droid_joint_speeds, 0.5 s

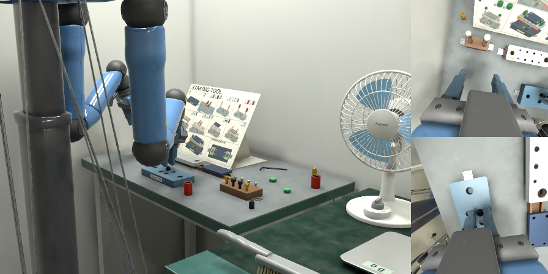R joints -41 -3 116 9 -107 -45, 319 37 54, -3 17 -98, 100 -1 -3, 20. L joints 26 -11 139 9 -109 -21, 372 320 142, 34 0 -94, 1 -100 0, 61. Torso joints 685. Base. Camera -602 -1268 511, 62 75 -23, 77 -64 0

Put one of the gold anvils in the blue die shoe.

[0.45, 0.11, 0.06, 0.00, -0.09, 0.07, 0.72, 0.00, 0.00, 0.00, 0.00, 0.00, 0.00, 0.35, 0.000, 0.000, 0.000, 0.000]
